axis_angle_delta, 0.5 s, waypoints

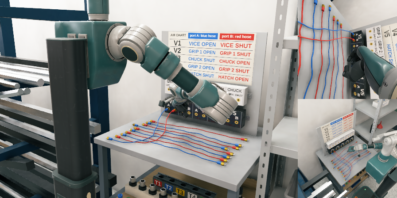R 531 -89 117, 41 -28 -87, 57 82 1, 6, tips 17 32 107, 18 62 108, 6 43 74, -10 40 66, -22 39 59. Base. Camera -651 -737 562, 78 57 -26, 59 -81 0

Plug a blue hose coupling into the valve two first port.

position: -8.3 -11.1 -0.6; rotation: 0.02 0.03 -1.00 32.0; gripper: 0.6; thumb: 0.0 -0.1 0.0; index: 0.0 0.0 0.0; middle: 0.0 0.0 -0.1; ring: 0.0 0.0 -0.1; little: 0.0 0.0 0.0
base: 0.0 0.0 0.0
